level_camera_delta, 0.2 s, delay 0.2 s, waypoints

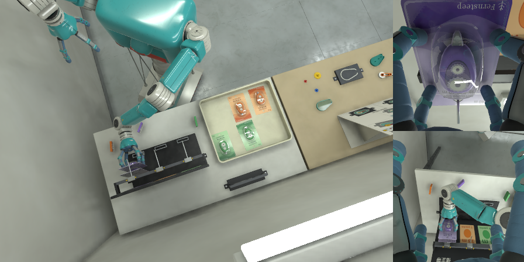R -407 704 417, 0 100 0, 93 0 -37, 126, tips 0 -73 123, 72 0 123, 0 72 123, -72 0 123. L -290 1035 -2, 33 -14 -93, 70 70 14, 86, tips 0 50 123, 50 0 123, 0 -50 123, -50 0 123. Base. Camera 1201, 0 99 15, 100 0 0

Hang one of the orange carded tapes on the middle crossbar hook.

R500500501500500499500 L498499507500500500503t500501500i501500500m500498500r498500500 B500500500
